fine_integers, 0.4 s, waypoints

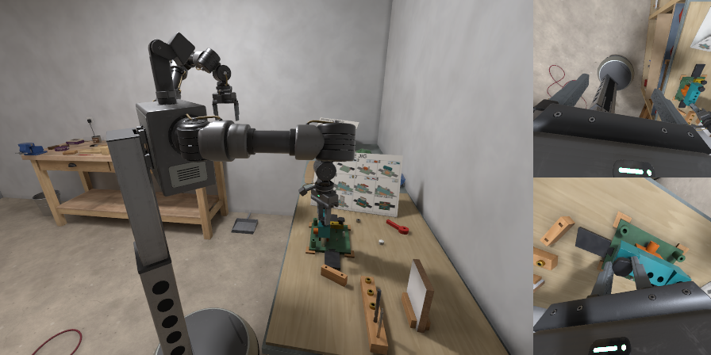R 492 -325 149, 0 -2 -100, 7 100 -2, 32. L 360 259 489, 1 0 -100, 57 -82 0, 110. Base. Camera -112 -998 691, 44 82 -37, 87 -49 -5
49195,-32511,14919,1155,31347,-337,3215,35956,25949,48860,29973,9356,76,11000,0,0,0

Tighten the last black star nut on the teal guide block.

49156,-32414,14943,4069,31063,-353,16,35976,25996,48806,29968,9351,74,11000,-14,0,-1
